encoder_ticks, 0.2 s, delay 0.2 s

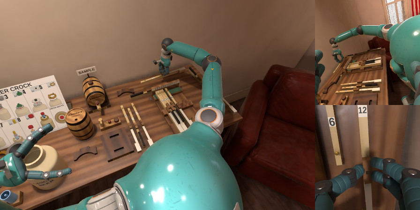R joints 108 80 -82 67 -82 79 -155, 624 -460 94, 15 -3 -99, 96 -23 15, 7, tips 0 -13 145, 12 12 146, -12 12 146. L joints 53 53 52 118 -33 96 -119, 279 273 393, -8 -99 -7, -93 10 -35, 126, tips 0 75 145, 12 -74 147, -12 -74 147. Torso joints 387. Base. Camera -116 203 893, 51 -42 -75, -64 -77 0
3273,2962,1111,2812,1120,2943,280,7,0,-13,145,12,12,146,-12,12,146,2651,2646,2639,3388,1669,3135,689,126,0,75,145,12,-74,147,-12,-74,147,387,0,0,2048

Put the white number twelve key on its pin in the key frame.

3312,3080,1123,3017,1104,3007,599,0,0,0,139,12,1,142,-12,2,142,2650,2646,2638,3388,1669,3135,689,126,0,75,145,12,-74,147,-12,-74,147,387,0,0,2048
